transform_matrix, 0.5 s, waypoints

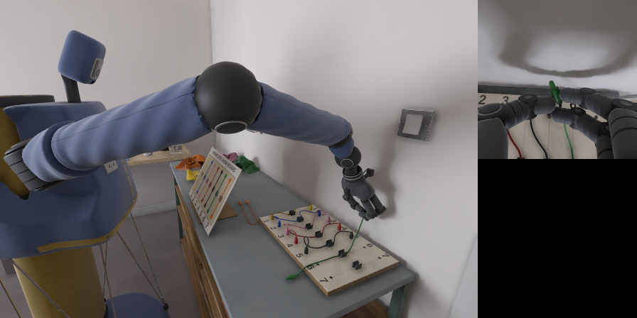R 1071 -227 128, 45 12 -88, 25 -97 0, 0, tips 0 -14 159, 15 12 160, -15 2 159. Base. Camera 519 -889 566, 13 95 -29, 99 -14 -1
matrix: 0.856 0.248 0.454 1.071 0.218 -0.969 0.120 -0.227 0.469 -0.003 -0.883 0.128; gripper: 0.000; thumb: 0.000 -0.014 0.159; index: 0.015 0.012 0.160; middle: -0.015 0.002 0.159
base: 0.000 0.000 0.000

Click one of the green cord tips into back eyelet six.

matrix: 0.856 0.248 0.454 1.071 0.218 -0.969 0.120 -0.227 0.469 -0.004 -0.883 0.128; thumb: 0.000 -0.013 0.158; index: 0.015 0.009 0.159; middle: -0.015 0.003 0.159
